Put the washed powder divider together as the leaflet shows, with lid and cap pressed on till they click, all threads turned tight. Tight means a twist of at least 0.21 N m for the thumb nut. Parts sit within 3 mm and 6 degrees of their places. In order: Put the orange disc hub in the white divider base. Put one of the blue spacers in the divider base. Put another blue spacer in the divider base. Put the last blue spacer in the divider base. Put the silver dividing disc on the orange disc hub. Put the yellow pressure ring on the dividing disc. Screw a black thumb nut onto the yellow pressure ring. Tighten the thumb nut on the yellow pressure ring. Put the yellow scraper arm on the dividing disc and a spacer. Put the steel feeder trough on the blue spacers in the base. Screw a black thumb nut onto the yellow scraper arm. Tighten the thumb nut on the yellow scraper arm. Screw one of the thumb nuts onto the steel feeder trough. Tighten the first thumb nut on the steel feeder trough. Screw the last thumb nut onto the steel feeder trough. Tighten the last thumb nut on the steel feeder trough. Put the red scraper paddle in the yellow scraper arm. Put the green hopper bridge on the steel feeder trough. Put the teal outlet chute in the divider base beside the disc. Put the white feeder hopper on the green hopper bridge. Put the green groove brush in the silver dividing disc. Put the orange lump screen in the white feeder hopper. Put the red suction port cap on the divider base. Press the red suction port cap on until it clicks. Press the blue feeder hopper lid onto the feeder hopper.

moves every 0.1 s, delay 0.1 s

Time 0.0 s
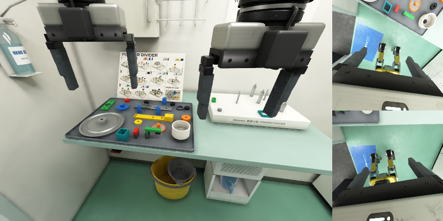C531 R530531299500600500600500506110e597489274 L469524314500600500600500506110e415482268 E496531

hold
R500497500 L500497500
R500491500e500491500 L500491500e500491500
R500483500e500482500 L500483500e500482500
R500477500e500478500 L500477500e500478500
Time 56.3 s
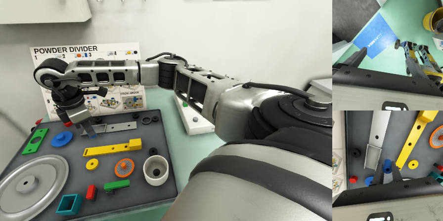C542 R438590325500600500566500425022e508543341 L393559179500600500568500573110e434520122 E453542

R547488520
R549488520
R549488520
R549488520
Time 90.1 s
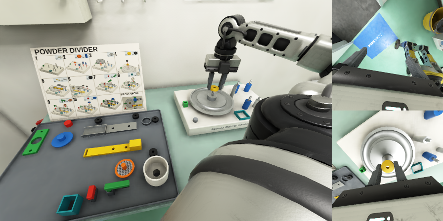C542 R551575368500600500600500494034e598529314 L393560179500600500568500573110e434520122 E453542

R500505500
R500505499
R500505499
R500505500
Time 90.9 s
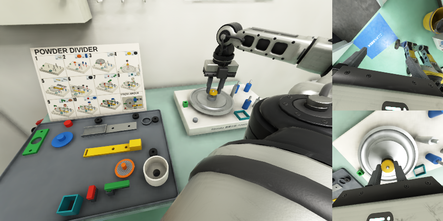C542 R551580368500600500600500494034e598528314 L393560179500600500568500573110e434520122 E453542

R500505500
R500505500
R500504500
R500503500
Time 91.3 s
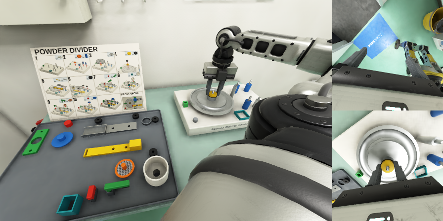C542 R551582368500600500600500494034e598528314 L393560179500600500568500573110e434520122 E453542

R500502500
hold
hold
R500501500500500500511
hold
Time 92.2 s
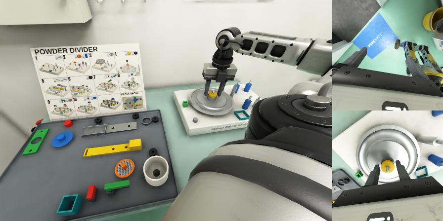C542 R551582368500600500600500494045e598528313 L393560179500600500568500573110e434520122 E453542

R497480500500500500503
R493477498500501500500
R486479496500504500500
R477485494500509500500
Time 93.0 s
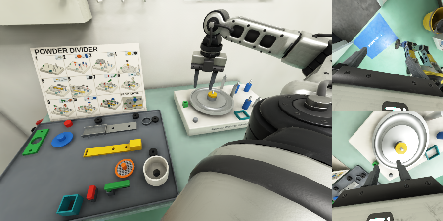C542 R533572363500600500595500469048e591529322 L393560179500600500568500573110e434520122 E453542

R464515490500518500500
R464516490500518500500
R464515490500518501500
R464515489500518501500
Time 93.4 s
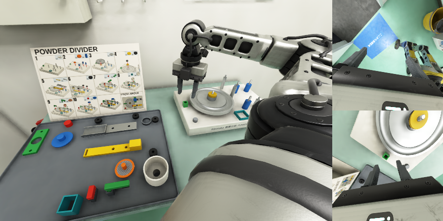C542 R517579358500600500583500445048e583532330 L393560179500600500568500573110e434520122 E453542

R464515489500518500500
R464515490500517500500
R464515490500517500500e472506517
R464516490500518500500
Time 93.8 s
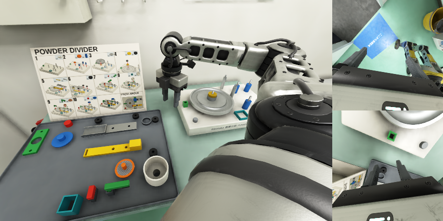C542 R501585354500600499566499425048e571535338 L393560179500600500568500573110e434520122 E453542

R468516491501515501500
R475518492500510501500
R483518495500506500500
R491518498
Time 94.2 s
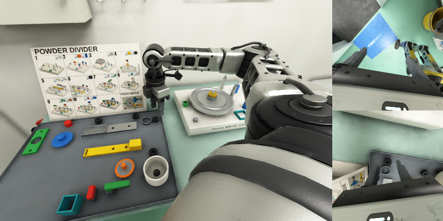C542 R490592351500600500553500415048e563538342 L393560179500600500568500573110e434520122 E453542

R497516499
R499511500
R500506500
hold
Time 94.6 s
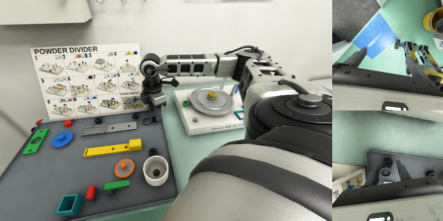C542 R489598350500600500552500415048e560540342 L393560179500600500568500573110e434520122 E453542

hold
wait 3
R500503500
R500507500
R500509499
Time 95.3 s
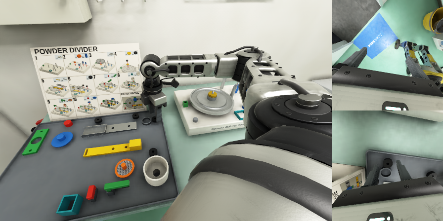C542 R489599350500600500552500415048e560541342 L393560179500600500568500573110e434520122 E453542

R499510500
R499508500
R500505500
R500502500
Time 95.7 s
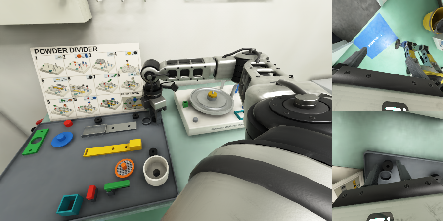C542 R489603350500600500552500415048e560542342 L393560179500600500568500573110e434520122 E453542

hold
R500500500500500501468
hold
hold
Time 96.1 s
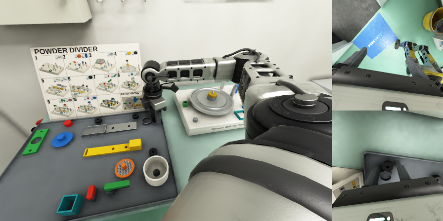C542 R489603350500600500552500415028e561542342 L393560179500600500568500573110e434520122 E453542

hold
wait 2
R500491500
R502482501
R508477502500499499500
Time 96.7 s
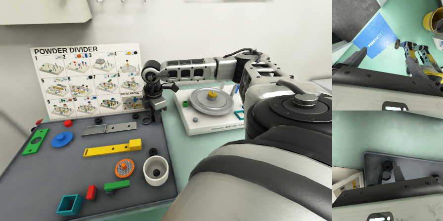C542 R489600350499600500552500415028e561540342 L393560179500600500568500573110e434520122 E453542

R515475504500497499500
R523474507500491500500
R532475509499486500500
R536475510499483500500
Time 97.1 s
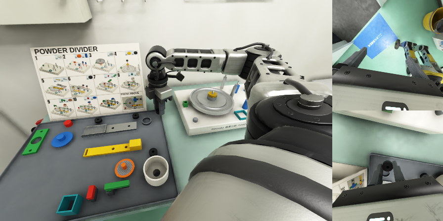C542 R497590352500600500560500420028e570536339 L393560179500600500568500573110e434520122 E453542

R536476510500483499500
R535477510500483499500
R535479510500482500500
R536482510500482500500
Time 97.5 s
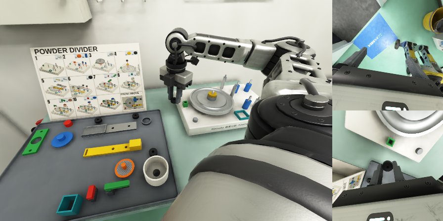C542 R513579357500600500579500438028e582532332 L393560179500600500568500573110e434520122 E453542

R537485510500482499500
R536487510500482499500
R536487510500483500500
R536487510500483500500
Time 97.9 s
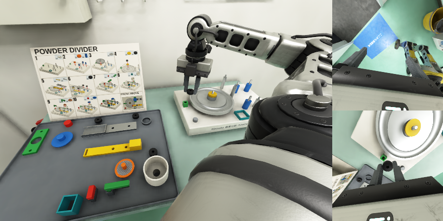C542 R529572361500600500592500462028e590530323 L393560179500600500568500573110e434520122 E453542

R535488510500482500500e514499485
R532489509500483500500e511501487
R529491509500486499500e509501489
R524495507500490499500
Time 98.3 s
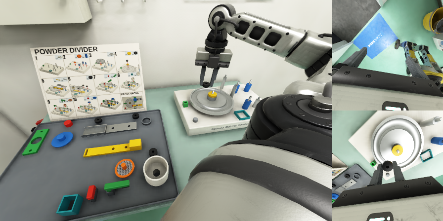C542 R544567365500600500599500486028e596529317 L393560179500600500568500573110e434520122 E453542

R517501505500495500500
R510509503500498500500
R505514501
R502513500
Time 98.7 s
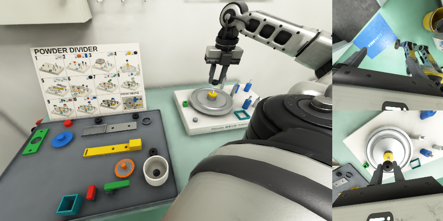C542 R550569367500600500600500493028e597529315 L393560179500600500568500573110e434520122 E453542

R501509500
hold
hold
hold
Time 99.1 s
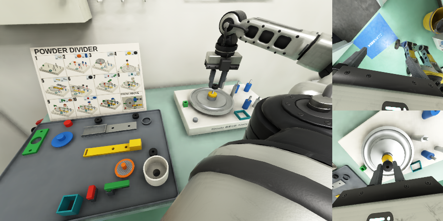C542 R551572367500600500600500493028e598529314 L393560179500600500568500573110e434520122 E453542

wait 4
R500501500
R500502501
R500503501
R499503500
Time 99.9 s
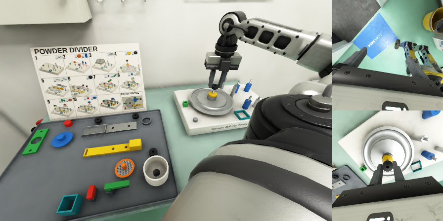C542 R551573367500600500600500493028e598529314 L393560179500600500568500573110e434520122 E453542

R500503500
R500504500
R500505500
R500505500
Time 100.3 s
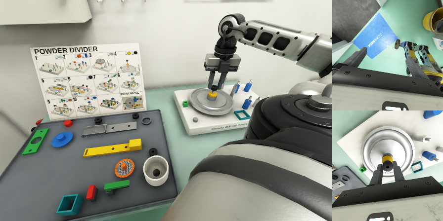C542 R551575367500600500600500493028e598529314 L393560179500600500568500573110e434520122 E453542

R500504500
R500504500
R500504500
R500505500
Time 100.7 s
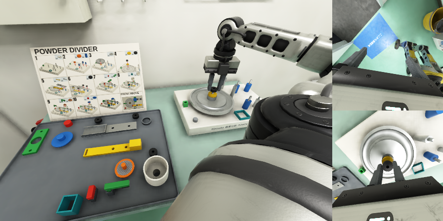C542 R551576367500600500600500493028e598528314 L393560179500600500568500573110e434520122 E453542

R500504500
R500503500
hold
hold
hold
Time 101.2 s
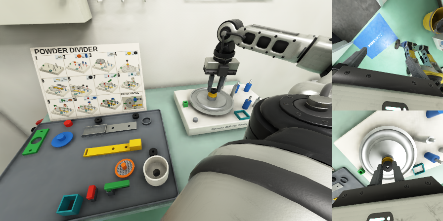C542 R551577368500600500600500493027e598528314 L393560179500600500568500573110e434520122 E453542

R500502500500510500500
R500502500500529500500
R500502500500543500500
R500501500500547500500
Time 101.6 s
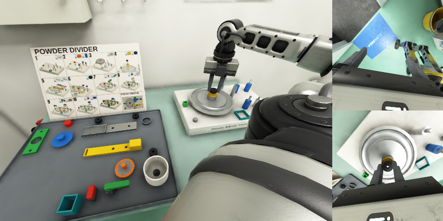C542 R551577368500600500591500458027e598528314 L393560179500600500568500573110e434520122 E453542

R499501500500547500500
R499501500501548500500
R499501500501548500500
R499501500500547500500
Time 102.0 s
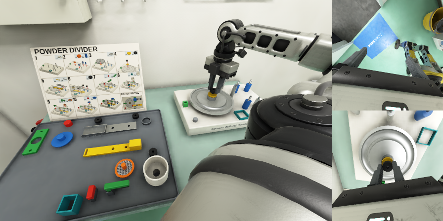C542 R551578367500600500541500409027e598527314 L393560179500600500568500573110e434520122 E453542

R499500500500547500500
R499500500500547500500
R499500501500547500500
R499501501501547499500
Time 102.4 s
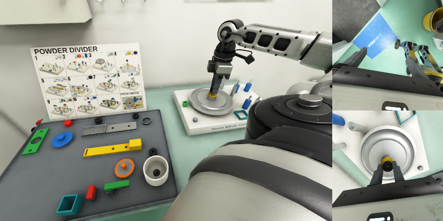C542 R551578367500600499472499404027e598525313 L393560179500600500568500573110e434520122 E453542

R499501501501547499500
R499501501500547500500
R499501501501547500500
R499501502501547499500
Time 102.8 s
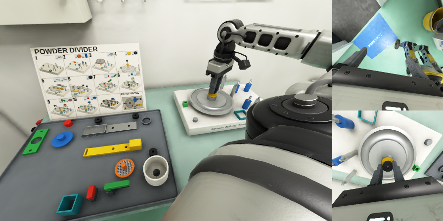C542 R551578367500600500416500446027e598524313 L393560179500600500568500573110e434520122 E453542

R499501502500547499500
R499501502501547500500
R500501502501547500500
R500501502500547499500
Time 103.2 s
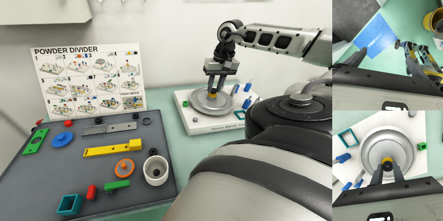C542 R551578367500600499401500514027e598523313 L393560179500600500568500573110e434520122 E453542

R500501502500547499500
R500501502501547499500
R500501502501547499500
R500501502500547499500
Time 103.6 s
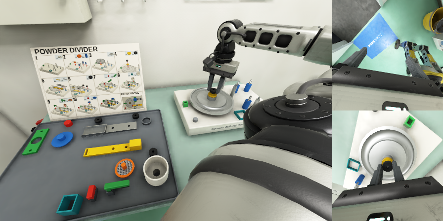C542 R550578367500600500427500569027e598522313 L393560179500600500568500573110e434520122 E453542

R501501501500547499500
R501501501500547499500
R501501501500548499500
R501501501500548499500
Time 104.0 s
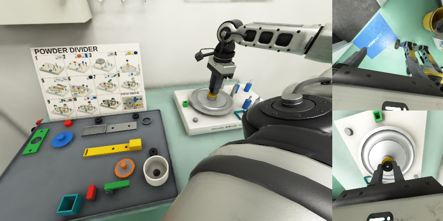C542 R550578367500600500499500600027e598520313 L393560179500600500568500573110e434520122 E453542

R501501501500545499500
R501501501500529500500
R501501500500511500500
hold
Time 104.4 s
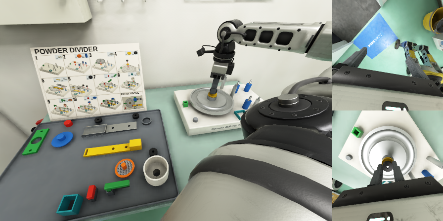C542 R551578367500600500542500591027e598519313 L393560179500600500568500573110e434520122 E453542

hold
R501501500500500499510
R501501500500500499509
R500500500500497500500
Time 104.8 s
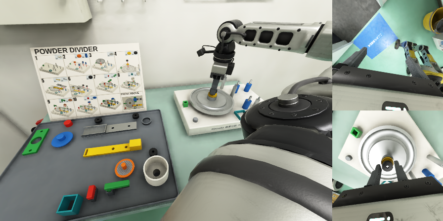C542 R551578367501600500542500591036e597519313 L393560179500600500568500573110e434520122 E453542

R499500500500479500500
R499500500500459500500e501504500
R500500500500450501500
R500500500500448501500
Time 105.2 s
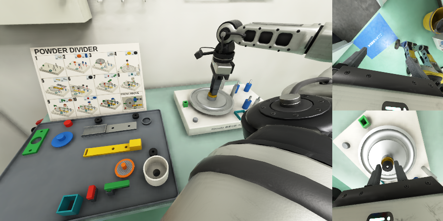C542 R551578367500600500493500600036e598520313 L393560179500600500568500573110e434520122 E453542

R500500500500447500500
R500500500500447500500
R500500500500447500500e500504501
R500500500500448500500
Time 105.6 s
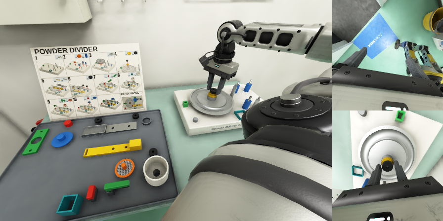C542 R551578367500600500423500564036e598521313 L393560179500600500568500573110e434520122 E453542

R500500500500448500500
R500500500500447500500
R500500500500447500500
R500500500500447500500e500504501
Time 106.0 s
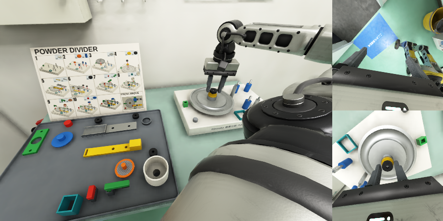C542 R551578367500600500400500490036e598521313 L393560179500600500568500573110e434520122 E453542

R500500500500447500500
R500500500500448500500
R500500500500448500500
R500500500500447500500
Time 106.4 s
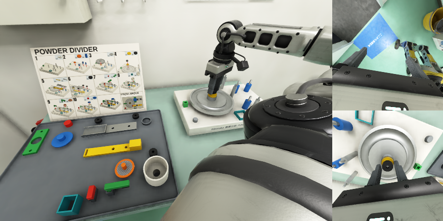C542 R551578367500600500437500422036e598522313 L393560179500600500568500573110e434520122 E453542

R500500500500447500500e500505501
R500500500499448500500
R500500501499448500500
R500500500500447500500
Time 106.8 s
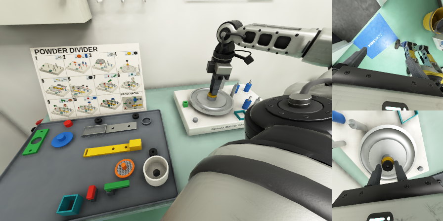C542 R551578367501600500511500401036e598523313 L393560179500600500568500573110e434520122 E453542

R500500500500447500500
R500500500500447500500
R500500500499447500500
R500500500499448500500e500505501
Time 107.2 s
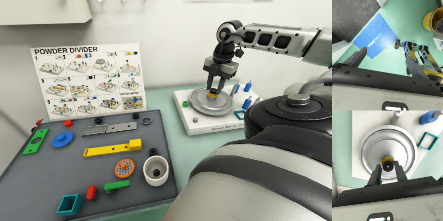C542 R551578367501600500579499439036e598523313 L393560179500600500568500573110e434520122 E453542

R500500500500448500500
R500500500500447501500
R500500500500447500500
R500500500500450500500
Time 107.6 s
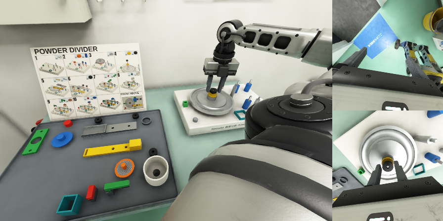C542 R551578367500600500599500514036e598523313 L393560179500600500568500573110e434520122 E453542

R500500500500467500500
hold
hold
R500500500500500500480
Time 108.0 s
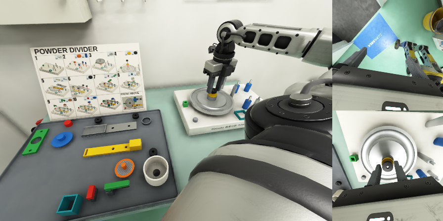C542 R551578367500600500591500542036e598523313 L393560179500600500568500573110e434520122 E453542

hold
hold
hold
R500500500500503500500
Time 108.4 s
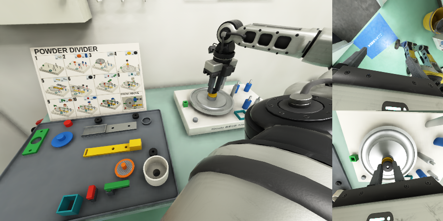C542 R551578367500600500591500542027e598523313 L393560179500600500568500573110e434520122 E453542

R500500500500520500500
R500500500500540500500e500503501
R500500500500550500500
R500500500500553500500
